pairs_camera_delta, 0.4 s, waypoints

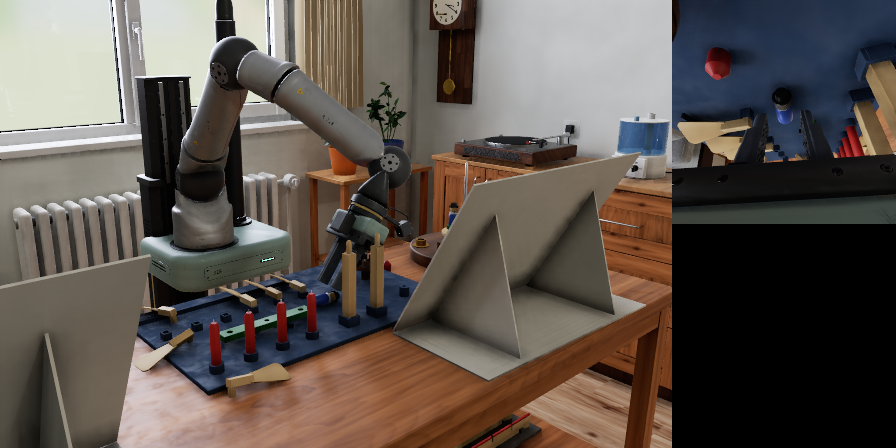R -7 97 1090, -46 88 -10, 53 18 -83, 33. Base. Camera 431, -1 -96 -26

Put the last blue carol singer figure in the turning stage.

position x=-12 y=+24 z=-3 rotation rx=+1.9 ry=-1.0 rz=+0.6 | base forward=+0 left=+0 turn_left=+0.0
